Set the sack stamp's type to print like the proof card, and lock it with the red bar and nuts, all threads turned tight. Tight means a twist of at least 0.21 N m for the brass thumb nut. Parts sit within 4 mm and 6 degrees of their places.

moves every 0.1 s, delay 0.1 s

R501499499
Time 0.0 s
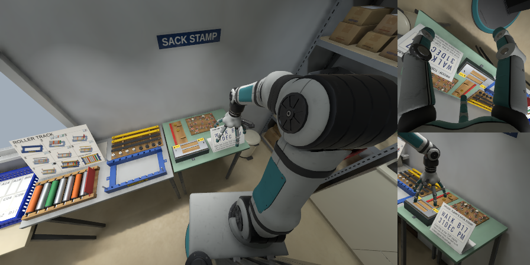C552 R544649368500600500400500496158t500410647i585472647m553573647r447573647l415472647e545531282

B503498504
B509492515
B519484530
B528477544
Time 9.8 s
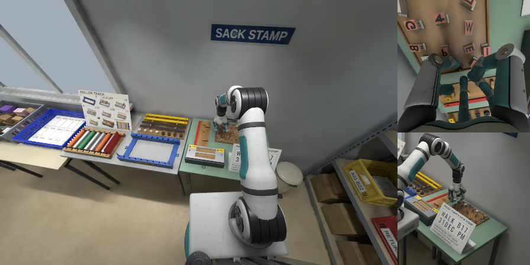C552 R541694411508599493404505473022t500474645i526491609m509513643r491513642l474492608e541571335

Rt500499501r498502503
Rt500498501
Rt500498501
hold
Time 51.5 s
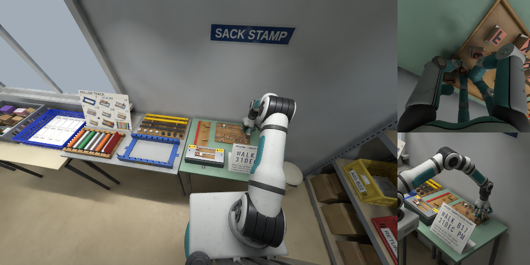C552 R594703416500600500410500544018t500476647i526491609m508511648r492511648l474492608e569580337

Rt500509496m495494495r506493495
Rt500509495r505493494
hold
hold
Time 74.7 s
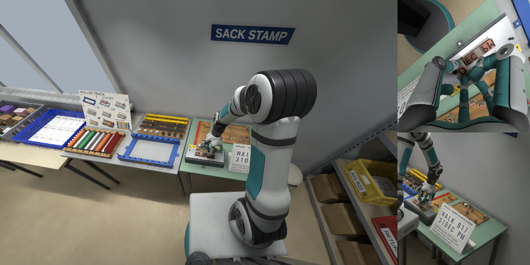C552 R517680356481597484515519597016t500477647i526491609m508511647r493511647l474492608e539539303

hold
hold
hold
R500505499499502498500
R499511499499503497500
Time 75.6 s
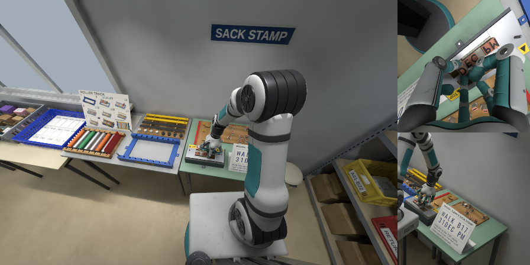C552 R517685355482597483518520596016t500477647i526491609m508511647r493511647l474492608e538542307

R501502500
R501501501502500500500
R500501499504500499500
R500502497507500499500
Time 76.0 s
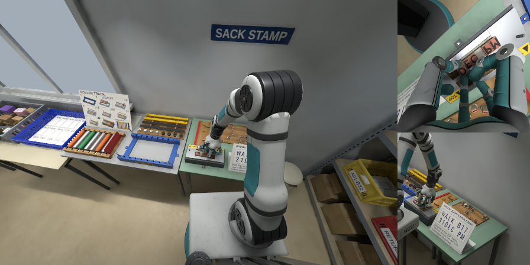C552 R517687356483597483518520596016t500477647i526491609m508511647r493511647l474492608e538543308

R500502496509500499500
R500502496509500499500
hold
hold
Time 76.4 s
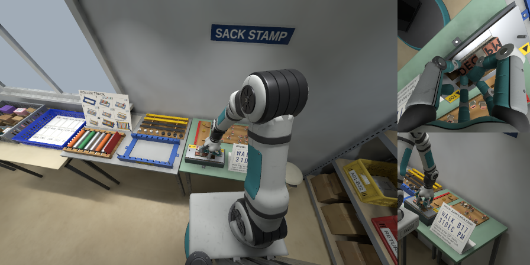C552 R517688355484599494518509598016t500477647i526491609m508511647r493511647l474492608e537540304

hold
hold
Rt500494500m505506500r495506500
Rt500491500m505507500r495507500
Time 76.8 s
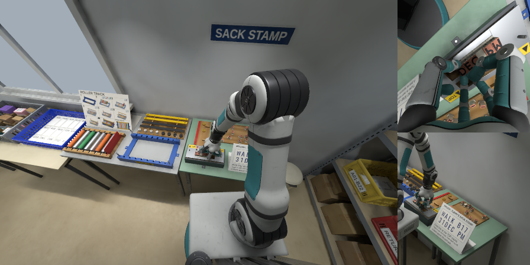C552 R516688355485599496518507598017t500477647i526491609m508511646r493511647l474492608e537540304

Rt500488499m505507500r495507500
Rt500496500
Rt500503500m500501500r499501500
Rt500506500m499499500r500499500
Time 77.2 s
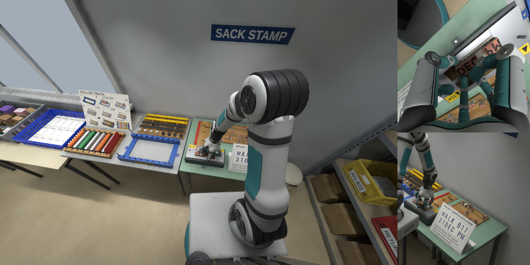C552 R516688355485599496518507598035t500468646i526491609m513518646r488518646l474492608e537540304

hold
Rt500502500
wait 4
R502499498
hold
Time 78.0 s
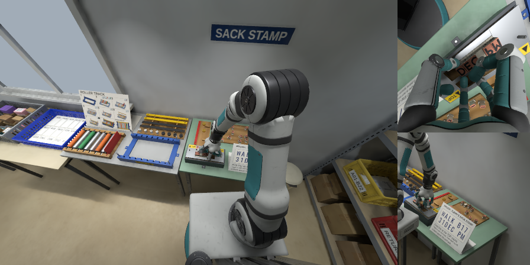C552 R516688355485599496518507598029t500473646i526491609m512517646r488517646l474492608e537540304

hold
hold
R501496499
R501493499
R501489499
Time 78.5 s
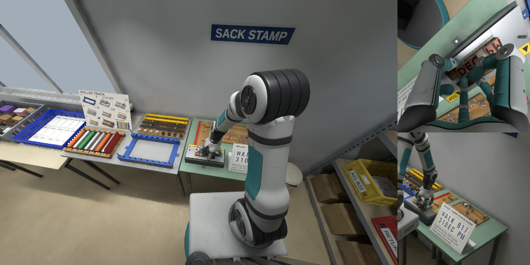C552 R517688355485599496518507598029t500473646i526491609m512517646r488517646l474492608e537540303

R502488501
R506490512
R512493527501499500500
R519497543502493499500
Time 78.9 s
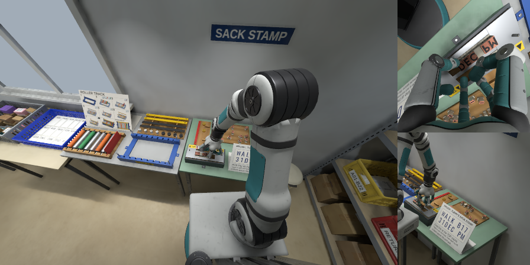C552 R518683357485599496518507598029t500473646i526491609m512517646r488517646l474492608e538539302

R524502554503485497500
R526510559504473495500
R526517559505462494500
R525522557505457494500
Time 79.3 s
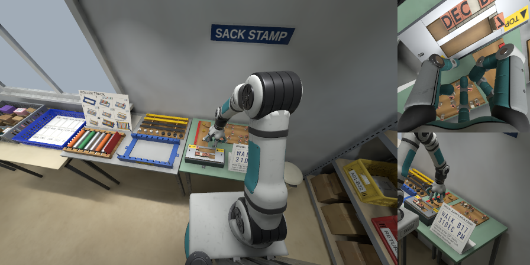C552 R526685379489599497496503600029t500473646i526491609m512517646r488517646l474492608e540546313

R523523553505459494500
R519521543504469495500
R514516532503480496500
R507509517502490498500
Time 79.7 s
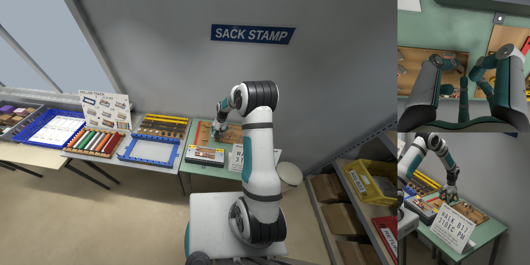C552 R536694401498600499443500582029t500473646i526491609m512517646r488517646l474492608e542561328

R503502505501497499500
R501499499
hold
hold
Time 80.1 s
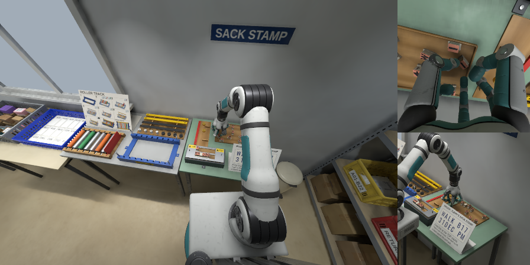C552 R538697406500600500436500577029t500473646i526491609m512517646r488517646l474492608e542565331

hold
R500506499
R500513499
R501514499
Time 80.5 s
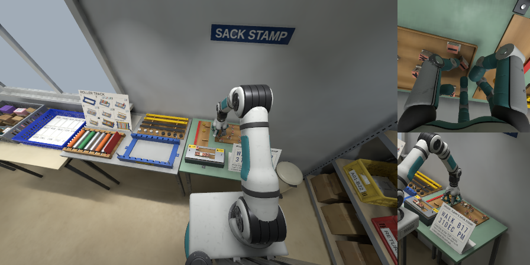C552 R538698406500600500436500577029t500473646i526491609m512517646r488517646l474492608e542565332

R501510499
R501505499
hold
R501499499
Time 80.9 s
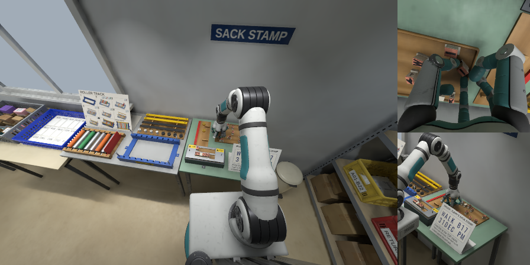C552 R538703406500600500436500577029t500473646i526491609m512517646r488517646l474492608e542568334

hold
Rt500505500m495493500r505493500
hold
Rm496494500
Rm498496500r502496500
Rt500503499m497495499r503495499
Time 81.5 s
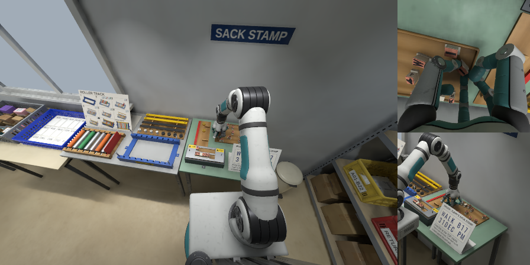C552 R538703406500600500436500577019t500476647i526491609m508512647r492512647l474492608e542568334

Rt500504499m496494498r503493498
Rt500506498m496493497r504493496
Rt500507497m496493496r504493495
Rt500509496m496494495r504494495
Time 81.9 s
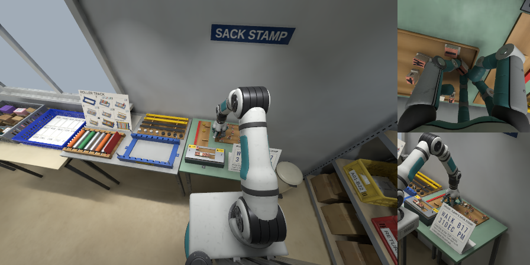C552 R538703406500600500436500577017t500476648i526491609m507510648r492510648l474492608e542568334

Rt500511495m497496496r503496496
hold
hold
R499485495501493500500
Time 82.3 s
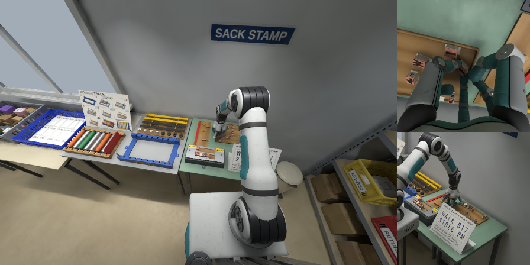C552 R538703406500600500436500577016t500477647i526491609m507511647r492511647l474492608e542568334

R498471489501485500500
R495464482502473500500
R493464476502462499500
R492465472502455498500
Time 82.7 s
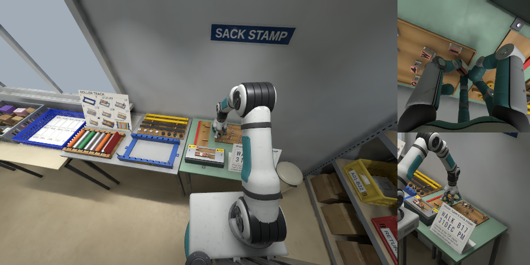C552 R537693402500600502421499561017t500477647i526491609m507511647r492511647l474492608e541560327

R492467469502453498500
R491470466502453497500
R490474463502452497500
R488482460502452496500
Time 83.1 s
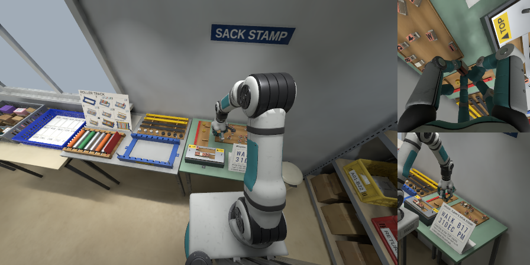C552 R534681391501600506400501506017t500477647i526491609m507511647r492511647l474492608e540546312

R488489458502453496500
R488496457501453495500
R488501456501453495500
R488506457501455495500
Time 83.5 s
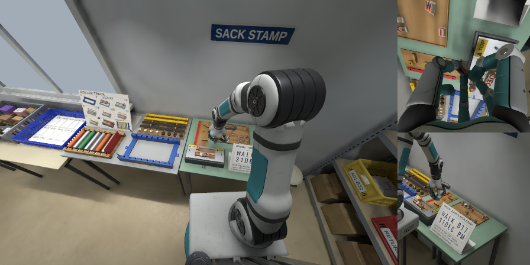C552 R527674372502599510426508433017t500477647i526491609m507511647r492511647l474492608e539537298

R488509458501459495500
R489510462501470496500
R492510469501481498500
R496506482500491499500
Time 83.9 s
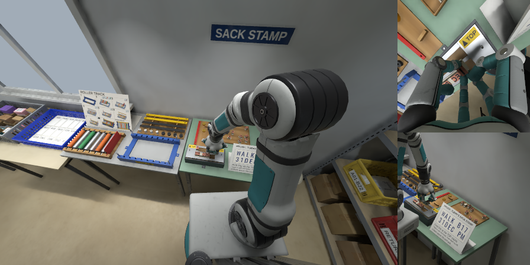C552 R522678355502599514476514404017t500477647i526491609m507511647r492511647l474492608e538533289

hold
hold
hold
hold
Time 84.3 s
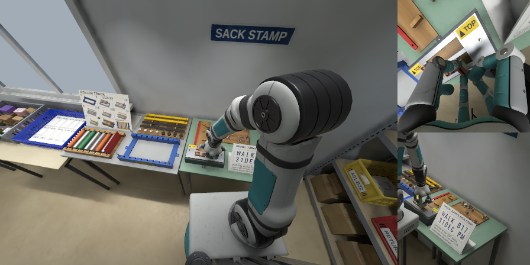C552 R521680350502599514484514402017t500477647i526491609m507511647r492511647l474492608e537533288

R500506500501501500500
R500511501502502500500
R499513501
R499510500
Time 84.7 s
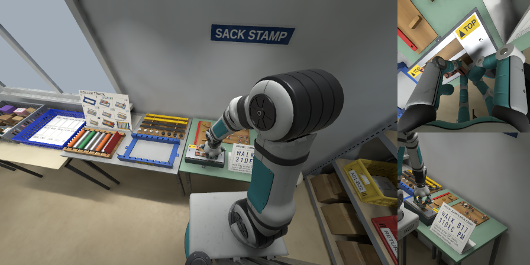C552 R521682351503599515483515403017t500477647i526491609m507511647r492511647l474492608e536534290

R500507500
R501505499
hold
R501501498499500500500
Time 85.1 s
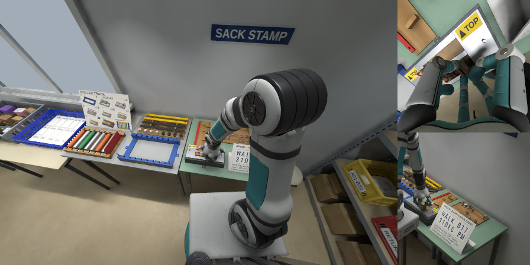C552 R520686351503599515483516403017t500477647i526491609m507511647r492511647l474492608e535536294

R501501499496500500500
R500502501493500501500
R500502503492500502500
R500502503492500502500
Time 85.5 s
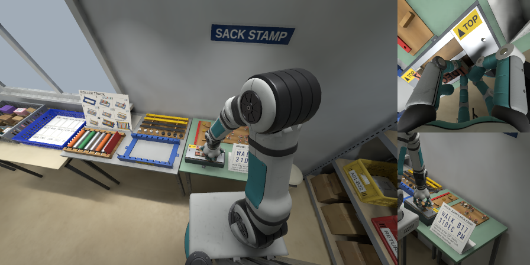C552 R520687351503599511482512402017t500477647i526491609m507511647r492511647l474492608e534537296

R501501502494500501500
hold
hold
hold
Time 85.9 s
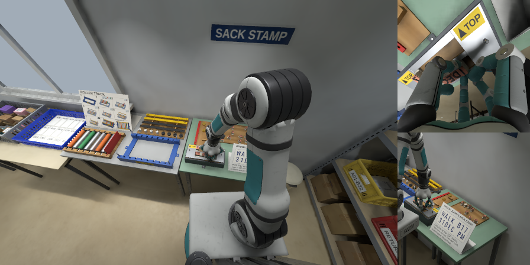C552 R520688352501600501482501402017t500478647i526491609m507511647r493511647l474492608e534538300

Rt500489500m504506500r496506500
Rt500485499m505507500r495507500
Rt500486498m505507500r495507500
Rt500497500m502503500r498502500
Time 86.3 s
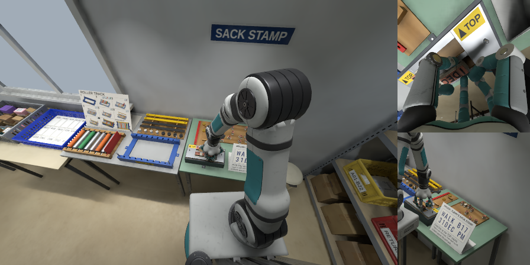C552 R520688352501600501482502402032t500467646i526491609m510516647r489516646l474492608e534538300

Rt500505501m500499500r500499500
Rt500507501m499497500r501497500
hold
Rt500503500
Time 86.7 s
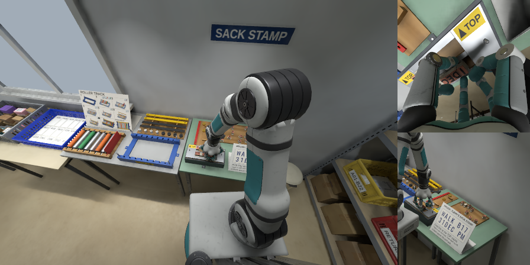C552 R520688352501600501482502402030t500470646i526491609m511516647r489516646l474492608e534538300

hold
hold
R501496499
R501493499
R501490499
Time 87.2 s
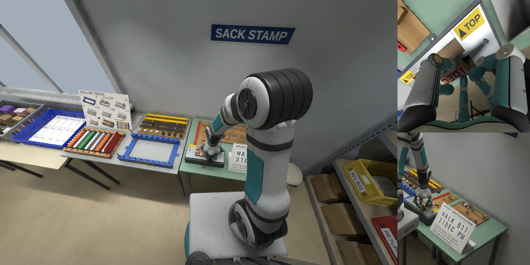C552 R520687352501600501482502402027t500472646i526491609m511515647r489515646l474492608e535538299

R502488500
R508487506
R517489514
R530495525500501500500
